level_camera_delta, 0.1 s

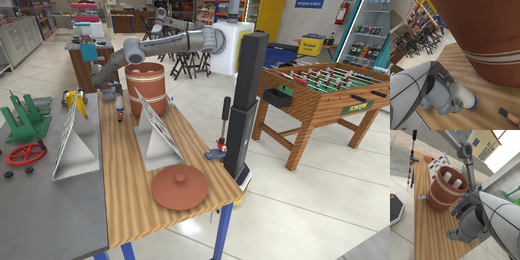R -277 292 1640, 0 100 0, -30 0 -95, 36, tips 14 25 134, 25 77 136, 6 77 136, -11 43 71. L -526 587 1295, 0 100 0, -34 -1 -94, 27, tips 14 -21 134, 16 -81 136, 7 -47 72, -11 -45 64. Base. Camera 1481, 2 54 84, 100 -4 0

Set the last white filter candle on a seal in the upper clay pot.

R500500500500500500501t500500500i500500499m500500500r500500500 L500493500500500500485t502474494i503526494m500500497r500499497 B500500500
